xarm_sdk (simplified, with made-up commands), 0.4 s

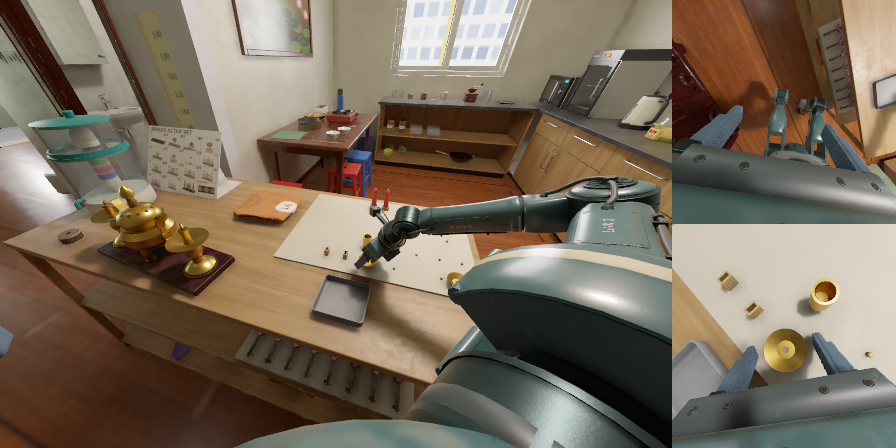R 433 -427 33, 47 5 -88, 10 -99 0, 76. L 314 160 355, 0 0 -100, 0 -100 0, 110. Base. Head -37 36. Camera 99 -53 518, 65 -49 -59, -60 -80 0
right.set_servo_cartesian([432.9, -427.2, 33.2, 180.0, -28.2, 5.8])
right.set_gripper_position(590)
left.set_servo_cartesian([314.1, 159.7, 355.5, 180.0, 0.0, 0.1])
left.set_gripper_position(850)
base.move(0.0, 0.0, 0.0)
head.move(-37.0, 36.0)

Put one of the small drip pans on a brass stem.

right.set_servo_cartesian([432.9, -427.5, 25.9, 180.0, -28.1, 5.8])
left.set_servo_cartesian([314.2, 159.8, 355.4, 180.0, 0.0, 0.1])
head.move(-36.9, 36.1)
